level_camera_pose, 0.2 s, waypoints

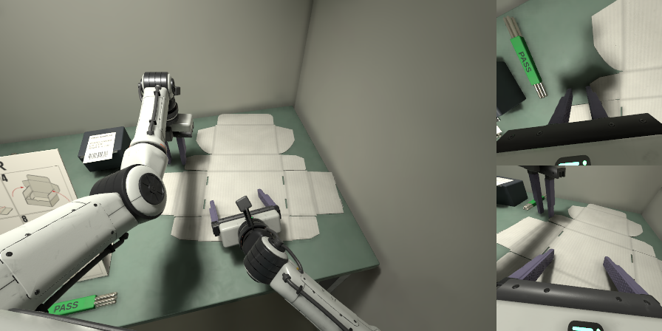R -30 563 351, -23 54 81, 96 0 28, 124. L -226 562 500, -7 100 1, 100 7 2, 34. Base. Head 10 50. Camera 582, 0 76 65, 100 0 0
R493641338477554581596500528124 L444640375493600501600507502034 B500500500 E500500

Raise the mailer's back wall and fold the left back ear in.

R494646337478559578596500527124 L446638375496600501600504501035
